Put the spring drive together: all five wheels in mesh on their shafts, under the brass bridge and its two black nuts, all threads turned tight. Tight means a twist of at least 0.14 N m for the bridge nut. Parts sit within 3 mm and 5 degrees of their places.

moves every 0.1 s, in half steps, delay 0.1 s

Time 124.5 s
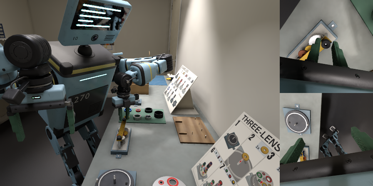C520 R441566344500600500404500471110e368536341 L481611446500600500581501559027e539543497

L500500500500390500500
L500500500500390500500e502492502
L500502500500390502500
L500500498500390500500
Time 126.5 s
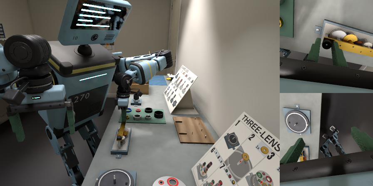C520 R441566344500600500404500471110e368536342 L481611446500600500514500401027e537536496

L500502500500544500500
L500500500500588500500
L500500502500606500500
L500500502500610498500
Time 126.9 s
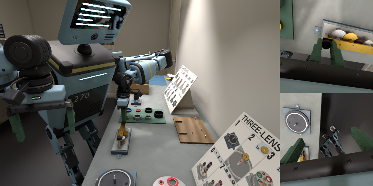C520 R441567344500600500404500471110e368536342 L481611446499600500474500403020e538538496

L500500502500610498500e500502498
L500500502500610500500
L499500504500610498500
L501500504500610498500e500502500
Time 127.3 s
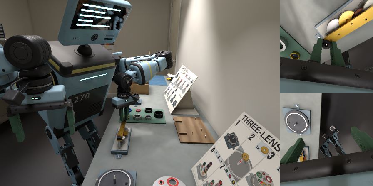C520 R441567344500600500404500471110e368536341 L480611446499600500411499455019e538540496

L501500504502610498500
L502500502502610498500
L502500502500610500500e498502500
L502500502500610500500
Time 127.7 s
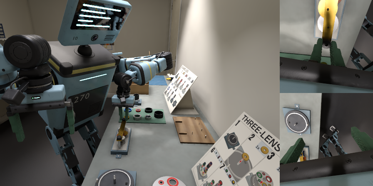C520 R441566344500600500404500471110e368536341 L480611446500600500403500526019e538541496

L502500502500610498500
L502500502500610498500
L502500502500610498500e502504500
L502500502500610498500
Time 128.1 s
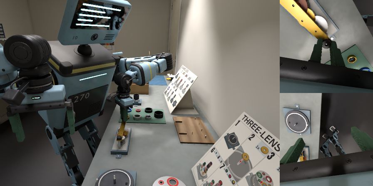C520 R441566344500600500404500471110e368536342 L480611446499600500464499593019e538542496

L502500502500610498500e500500500
L502500502500610500500
L502500502500610500500
L502500502500610500500
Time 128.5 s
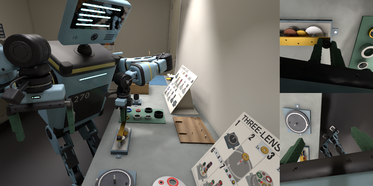C520 R441566344500600500404500471110e368536342 L480611446500600500545500589019e539543496

L502500502500610500500e502500502
L502500502498610500500
L502500502498610498500
L502500502500610498500e498500498
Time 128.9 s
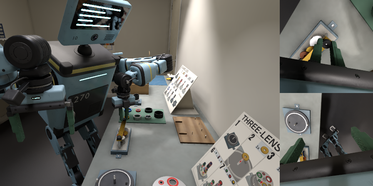C520 R441567344500600500404500471110e368536342 L480611446499600500597501526019e539544496

L502500502500610498500
L502500502500602498500
L502500502500564500500
L502500502500522500500
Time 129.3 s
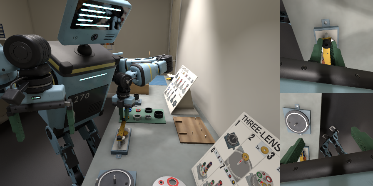C520 R441566344500600500404500471110e368536342 L480611446500600500590500457019e539545496

hold
hold
L502500502502452500510e498492498
L502500502502406500508
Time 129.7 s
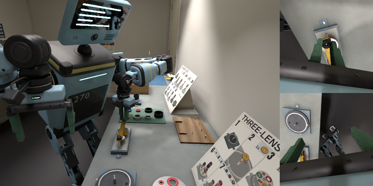C520 R441566344500600500404500471110e368536342 L480611446499600500585501448019e539545497

L502500500500390500500
L500498500500390498500e498492498
L500500500500390500500
L500500500500390500500
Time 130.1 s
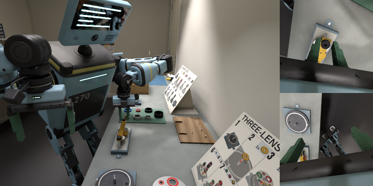C520 R441566344500600500404500471110e368536342 L481611447500600500595500532027e539543497

L500502500500390500500e497494495
L500500500500392500500
L500500500500390502500
L500500500500390502500e498492500
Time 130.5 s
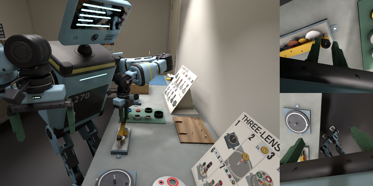C520 R441566344500600500404500471110e368536342 L481611446500600500550500587027e539543496

L500500500500390500500
L500498500500390500500
L500500500500390502500
L500500500500390502500e498494500
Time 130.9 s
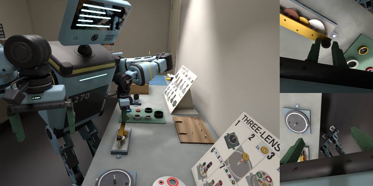C520 R441566344500600500404500471110e368536341 L481611447500600500468500595027e538542496

L500500500502390500500
L500500500502390500500
L500500500500390502500e496490499
L500500500500392500500
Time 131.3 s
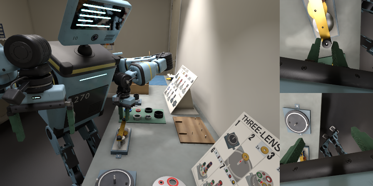C520 R441566344500600500404500471110e368536341 L480611446500600501405500530027e538540496

L500500500500392500500
L500500500500390500500
L500500500500390502500e501494504
L500500500500390502500
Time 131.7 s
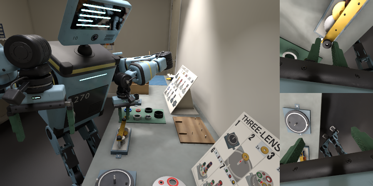C520 R441566344500600500404500471110e368537341 L481611447500600500414500450027e538539496

L500500500500390500500
L500500500500390500500e496492497
L500500500500390500500
L500500500500398500500
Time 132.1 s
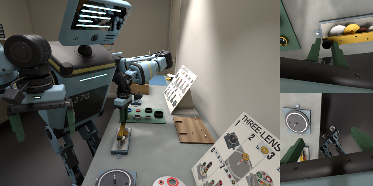C520 R441566344500600500404500471110e368536341 L481611447500600500470500405027e538538496

L498500500500436502500
L500500500500486502473e496492499
L500500500500544500500
L500500500500588498500
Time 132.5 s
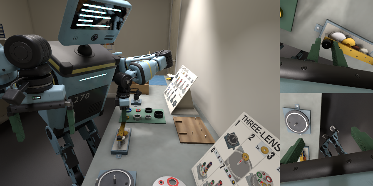C520 R441566344500600500404500471110e368536342 L481611446499600500516500401023e537537496

L500500502500606500500
L500500502500610500500
L500500502500612500500e498504498
L500500502500612498500
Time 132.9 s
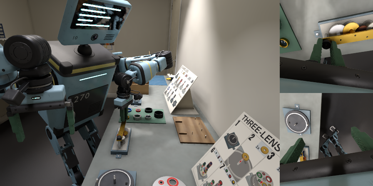C520 R441567344500600500404500471110e368536342 L481611446499600500446500416019e538539496

L499500504500610498500
L499500504500610498500
L502500502500610500500e503502505
L502500502500610500500
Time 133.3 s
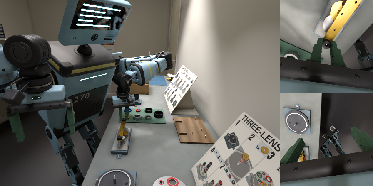C520 R441566344500600500404500471110e368536342 L480611446500600500401500484019e538540496

L502500502500612498500
L502500502500612498500e500502500
L502500502500610498500
L502500502500610498500
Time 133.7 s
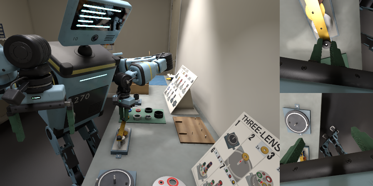C520 R441566344500600500404500471110e368536342 L480611446499600500430499571019e538541496

L502500502500610498500
L502500502500610498500e502502500
L502500502498610498500
L502500502498610498500e502502502
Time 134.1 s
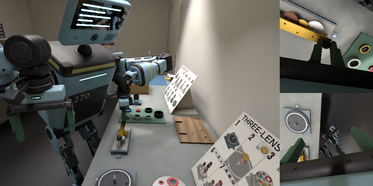C520 R441567344500600500404500471110e368537341 L480611446499600500505500600019e539543496

L502500502500610500500
L502500502500610500500e500500502
L502500500500610498500
L502500500500610498500
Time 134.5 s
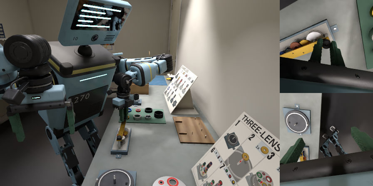C520 R441566344500600500404500471110e368536341 L480611446499600500578500563019e539543496

L502500500500610500500e502502502
L502500500500610500500
L502500500500610498500
L502500500498602498500
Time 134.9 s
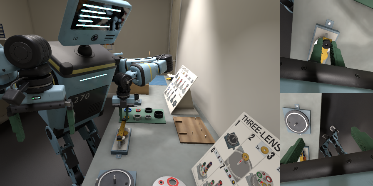C520 R441566344500600500404500471110e368537341 L480611446499600501599501485019e539544496

L502500500498564500500e501498504
L502500500500522500500
hold
hold
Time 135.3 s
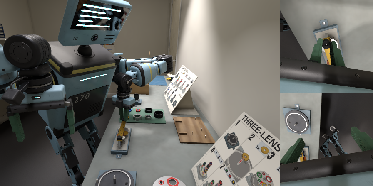C520 R441566344500600500404500471110e368537341 L480611446499600500585501448019e539544496

L502500500500454500510
L502500500500406500508
L502500502502390500500e496494497
L500500500502390500500
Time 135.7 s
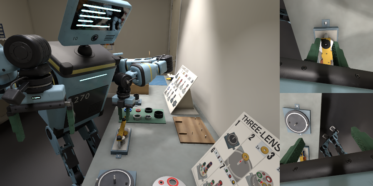C520 R441566344500600500404500471110e368537341 L481611446500600500598500480029e539545497

L498500500500390500500
L498502502500390500500e502498500
L500500500500390500500
L500500500500390500500e500494500
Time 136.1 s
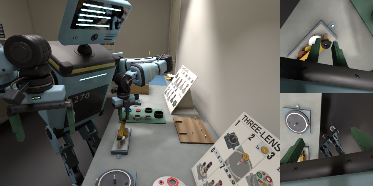C520 R441567344500600500404500471110e368537341 L481612447500600500574500568027e539544496

L500498498500390500500
L500500500500390500500e500494500
L500500500500390502500
L500500500500390502500e501492504
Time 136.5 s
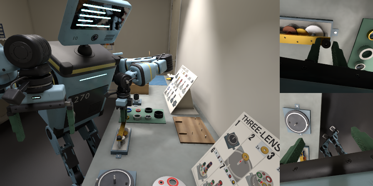C520 R441566344500600500404500471110e368536341 L481611446500600500510500600027e539543496

L500500500500392500500
L500500500500392500500
L500500500500390500500e500496500
L500500500500390502500
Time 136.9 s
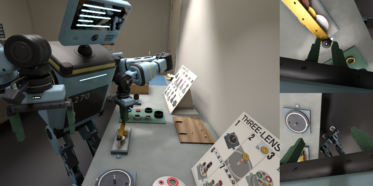C520 R441566344500600500404500471110e368537341 L481611446500600500433500574027e538542496

L500500500500390502500e496488499
L500500500502390500500
L500500500502390500500
L500502500500390502500
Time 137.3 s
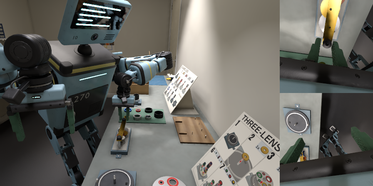C520 R441566344500600500404500471110e368536342 L481611446500600500400500500027e538539496

L500500500498390502500e498490502
L500500500500390500500
L500498500502390500500
L500498500500390500500
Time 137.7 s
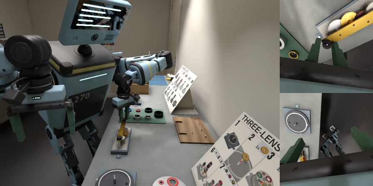C520 R441566344500600500404500471110e368536342 L481612446500600500442500419027e538539496

L500500500500390500500e500494500
L500500500500398502500
L500500500500438502500
L500500500500486500473
